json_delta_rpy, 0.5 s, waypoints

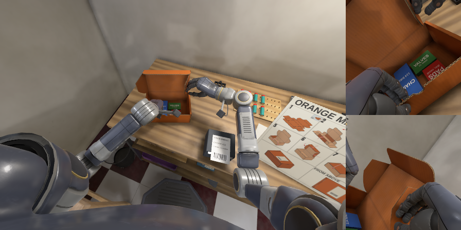R 559 2 139, 29 64 -71, 29 65 70, 5, tips 15 37 124, 22 58 126, 4 56 125, -13 58 122, -27 60 109. L 440 133 68, 1 0 -100, -100 -9 -1, 0, tips 15 -43 123, 21 -55 125, 4 -55 125, -13 -54 121, -28 -53 108. Base. Head 9 57. Camera 101 10 629, 53 9 -84, 16 -99 0

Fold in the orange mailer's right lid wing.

{"right": {"position": {"x": 1.1, "y": 1.0, "z": -0.8}, "rotation": {"roll": -0.1, "pitch": 0.0, "yaw": 0.1}, "grip": 0.07, "thumb": {"thumb_x": 0.4, "thumb_y": 0.3, "thumb_z": 0.2}, "index": {"index_x": -0.2, "index_y": 0.7, "index_z": 0.0}, "middle": {"middle_x": 0.0, "middle_y": 2.1, "middle_z": 1.0}, "ring": {"ring_x": 0.1, "ring_y": 0.2, "ring_z": -0.1}, "little": {"little_x": 0.2, "little_y": 0.1, "little_z": -0.1}}, "left": {"position": {"x": 0.8, "y": 0.8, "z": -0.5}, "rotation": {"roll": 0.0, "pitch": 0.1, "yaw": 0.0}, "thumb": {"thumb_x": 1.3, "thumb_y": -27.1, "thumb_z": -13.4}, "index": {"index_x": -1.6, "index_y": 17.8, "index_z": -8.1}, "middle": {"middle_x": 0.6, "middle_y": 7.1, "middle_z": -3.5}, "ring": {"ring_x": 1.4, "ring_y": 3.9, "ring_z": -1.7}, "little": {"little_x": 0.1, "little_y": 0.3, "little_z": -0.1}}, "head": {"pan": -0.1, "tilt": 0.0}}
